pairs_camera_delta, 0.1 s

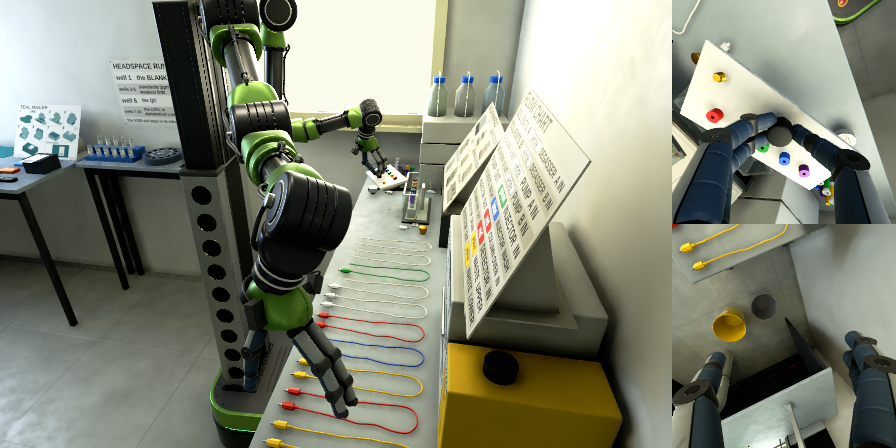R -53 206 541, 16 97 19, 85 -4 -53, 126, tips 0 -75 146, 12 74 147, -12 74 147. L 155 -200 1646, 35 86 36, -61 -8 79, 16, tips 0 15 143, 12 -16 145, -12 -20 146. Base. Camera 757, -3 -88 -47

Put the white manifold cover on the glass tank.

R: position x=+1 y=+0 z=+0 | L: position x=+26 y=-13 z=-13 rotation rx=-6.4 ry=-10.7 rz=-16.2 grip=-15 thumb thumb_x=+0 thumb_y=-37 thumb_z=-26 index index_x=+0 index_y=+32 index_z=-18 middle middle_x=+0 middle_y=+37 middle_z=-20 | base forward=+0 left=+0 turn_left=+0.0
